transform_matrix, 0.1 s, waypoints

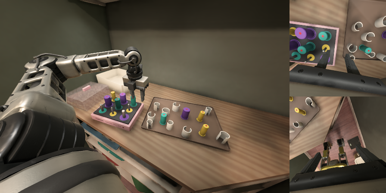R 317 -126 270, 0 0 -100, 0 -100 0, 110. L 377 379 149, 11 4 -99, 30 -95 0, 47. Base. Head 44 34. Camera 103 62 436, 60 58 -56, 70 -72 0
right matrix: 1.000 0.000 0.000 0.317 0.000 -1.000 -0.001 -0.126 0.000 0.001 -1.000 0.270; gripper: 0.110
left matrix: 0.946 0.305 0.112 0.377 0.302 -0.952 0.040 0.379 0.119 -0.004 -0.993 0.149; gripper: 0.047
base: 0.000 0.000 0.000
head: 0.771 0.591

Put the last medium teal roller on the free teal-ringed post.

right matrix: 1.000 0.000 -0.001 0.317 0.000 -1.000 0.000 -0.125 -0.001 0.000 -1.000 0.270
left matrix: 0.874 0.484 0.038 0.408 0.484 -0.875 0.022 0.315 0.044 -0.001 -0.999 0.136
head: 0.762 0.595
